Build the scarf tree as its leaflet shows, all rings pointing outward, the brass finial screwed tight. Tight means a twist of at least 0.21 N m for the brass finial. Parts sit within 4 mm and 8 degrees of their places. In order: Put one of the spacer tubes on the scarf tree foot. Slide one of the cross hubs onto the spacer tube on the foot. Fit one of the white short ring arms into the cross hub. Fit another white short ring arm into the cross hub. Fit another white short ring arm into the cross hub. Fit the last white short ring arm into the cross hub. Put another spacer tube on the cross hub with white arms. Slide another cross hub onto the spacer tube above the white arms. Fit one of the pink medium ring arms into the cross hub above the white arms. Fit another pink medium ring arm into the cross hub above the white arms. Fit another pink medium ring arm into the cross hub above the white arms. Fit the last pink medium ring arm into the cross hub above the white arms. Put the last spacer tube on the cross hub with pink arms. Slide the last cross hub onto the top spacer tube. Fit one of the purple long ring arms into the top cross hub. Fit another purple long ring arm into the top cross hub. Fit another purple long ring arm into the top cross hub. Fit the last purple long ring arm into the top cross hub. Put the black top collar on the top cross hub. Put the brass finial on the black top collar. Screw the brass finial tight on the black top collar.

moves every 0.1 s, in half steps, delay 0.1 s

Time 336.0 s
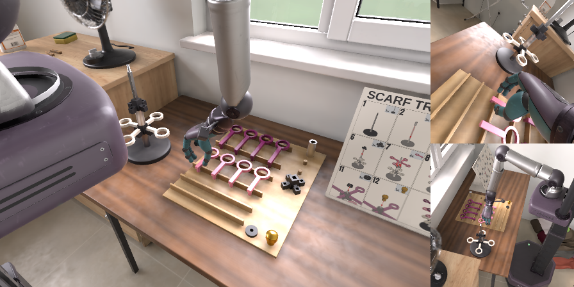C537 R482626397499600496416501554029t514525624i524569626m506569625r490540566l479539560e501488374

R501508498
hold
hold
Rt501504500i500494500m500496500
hold
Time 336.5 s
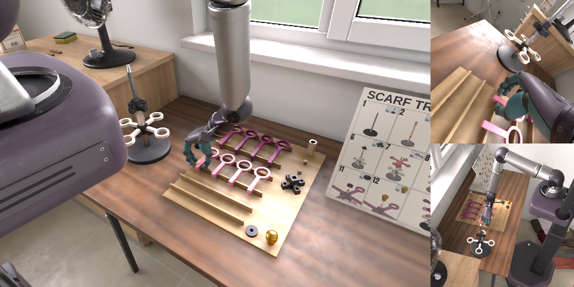C537 R482629398499600496416501554029t514525624i524569626m506569625r490540566l479539560e501490374

Rt500504500i500494500m500496500
Rt500504500i500494499m500496500
Ri500494499m500496500
Rt500503500i500495500m500496500
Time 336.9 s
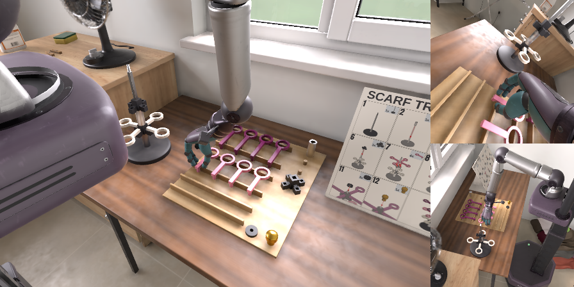C537 R482629398499600496416501554018t515530624i524562625m506565625r490540566l479539560e501490374

Rt500503500i500496500m500496500
Rt500504500i500496500m500496500
Rt500502500m500496500
Rt500499500i499500500m500496500
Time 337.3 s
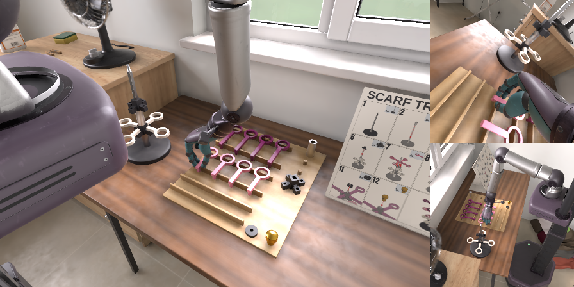C537 R482629398499600496416501554011t515532624i524557625m506559625r490540566l479539560e501490374

Rt500502500i499499500m500501500
Rt501508498i499497499m500499499r500500499l500500499
Rt501514496i499494498m500497498r500500497l500500497
Rt502516495i499492497m500494497l501500497
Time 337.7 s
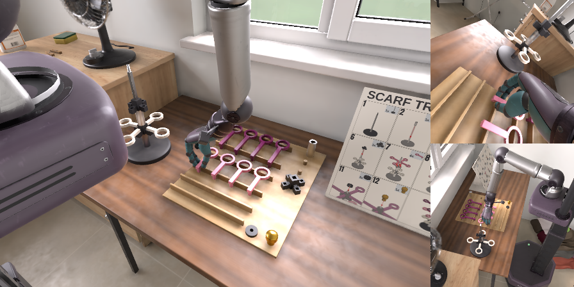C537 R482629398499600496416501554010t515533625i524556626m506558625r490540566l479539560e501490374

Ri498492497r500500497
Rm499493497r500500497l501501497
hold
Rr500500497
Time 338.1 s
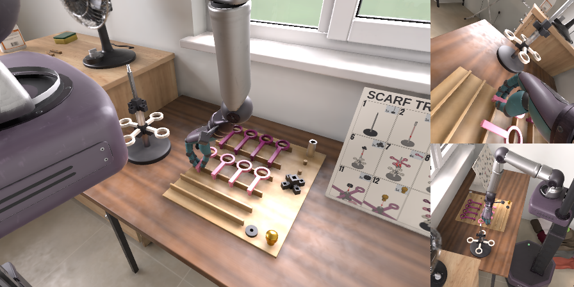C537 R482629398499600496416501554007t515534624i524556625m507558625r490540563l479539556e501490374

Rm500494498r500500497l500500498
hold
Rr500501497l500500498
hold
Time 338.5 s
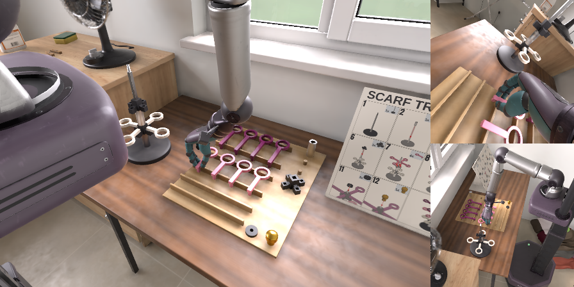C537 R482629398499600496416501554007t515534624i523556625m507557625r490540559l479540553e501490374

R499496497
R499478497r499501499l500501499
R496456503
R487432525
R475418552r500502499l500501499e459430515
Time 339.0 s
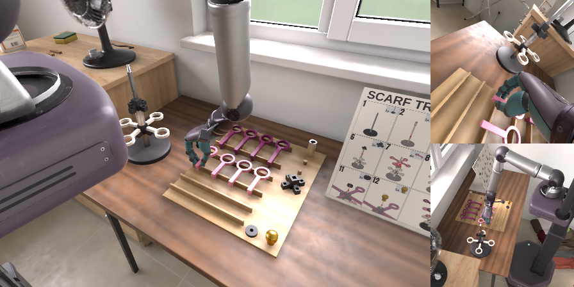C537 R482626398499600496416501554007t515534624i523556625m507558625r490541557l479541552e500488374

R455412583500498500500e440430525
R435410599
R418408602502496501500
R407406593503496499500
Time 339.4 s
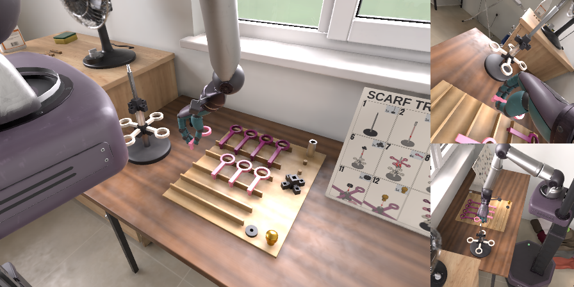C537 R476612409499600496416501554007t515534624i523556625m507558625r490543556l478542551e492476377

R394404578503494499500
R388404568504494497500
R387402565503492499500
R393406566500490500500e411446503
